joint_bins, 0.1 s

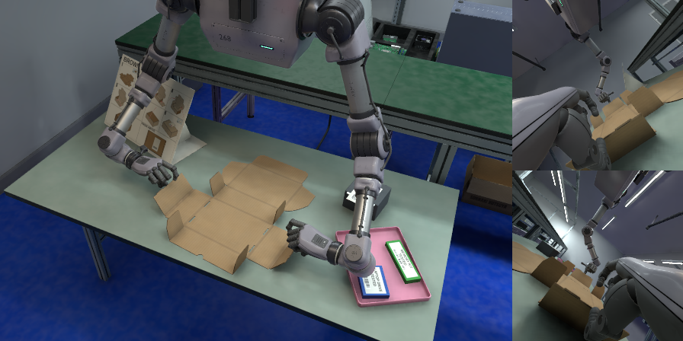R joints -18 28 71 113 -90 -124, 181 -237 71, 6 70 -71, 7 71 71, 21, tips 16 23 107, 24 76 109, 5 43 74, -11 40 66, -27 38 59. L joints -5 23 64 100 -101 -121, 226 224 70, -8 -70 -71, 7 71 -70, 22, tips 16 -22 107, 24 -76 110, 5 -43 74, -11 -40 66, -27 -38 59. Torso joints 657. Base. Camera 1083 508 1112, -69 -33 -65, -44 90 1

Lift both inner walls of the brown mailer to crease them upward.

117 128 155 111 146 145 104 128 127 128 128 128 128 128 128 128 128 128 128 128 128 128 116 127 158 113 141 145 100 128 129 128 128 128 128 128 128 128 128 128 128 128 128 128 128 128 128 128
